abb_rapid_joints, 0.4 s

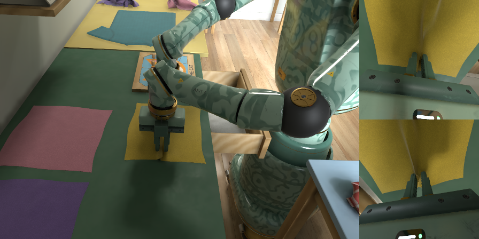R joints 77 -12 -80 44 94 -100 3, 543 74 773, 0 0 -100, 99 -11 0, 12. L joints 71 37 -72 78 99 -102 -24, 561 248 773, 0 1 -100, -100 9 0, 12. Torso joints 265. Base. Camera 577 760 1307, -9 -76 -65, -100 7 5
T_ROB_R: MoveAbsJ [76.8,-12.3,-79.9,44.0,93.9,-100.3,2.7], vmax, fine, tool0;
T_ROB_R: g_MoveTo 11.9;
T_ROB_L: MoveAbsJ [71.1,36.7,-72.2,78.5,98.7,-102.2,-24.1], vmax, fine, tool0;
T_ROB_L: g_MoveTo 12.0;
Set_torso [264.9];
Set_base [0.0,0.0,0.0];

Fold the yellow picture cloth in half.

T_ROB_R: MoveAbsJ [76.6,-12.5,-79.9,43.3,93.6,-99.8,2.1], vmax, fine, tool0;
T_ROB_R: g_MoveTo 7.9;
T_ROB_L: MoveAbsJ [70.6,36.6,-72.2,78.0,98.1,-101.5,-24.7], vmax, fine, tool0;
T_ROB_L: g_MoveTo 8.0;
Set_base [-0.2,0.0,0.0];
